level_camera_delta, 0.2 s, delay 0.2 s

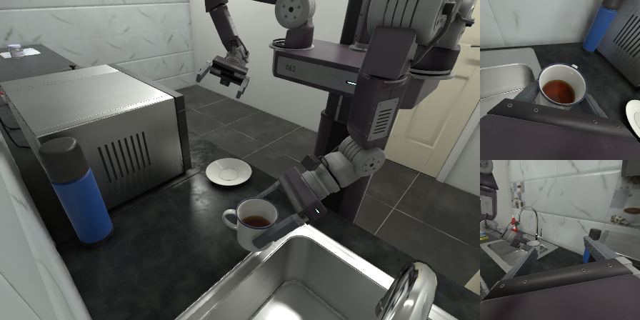R -55 242 733, -19 7 -98, -93 -32 16, 110. L 36 429 382, -79 58 -18, -23 0 97, 81. Camera 1329, 1 56 83, 100 -1 0

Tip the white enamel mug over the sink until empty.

R500500500500500500500 L565506432500486500490
